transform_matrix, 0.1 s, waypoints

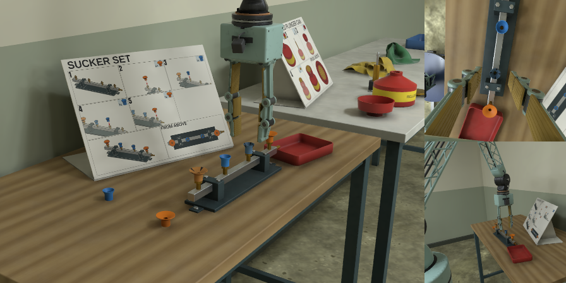R 329 -582 977, 0 1 -100, -1 -100 -1, 60. Base. Camera 1420 41 1370, -79 -52 -32, -56 83 1
matrix: 1.000 -0.006 -0.001 0.329 -0.006 -1.000 0.005 -0.582 -0.001 -0.005 -1.000 0.977; gripper: 0.060
base: 0.000 0.000 0.000

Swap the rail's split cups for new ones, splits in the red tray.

matrix: 1.000 0.000 0.000 0.330 0.000 -1.000 0.000 -0.582 0.000 0.000 -1.000 0.963
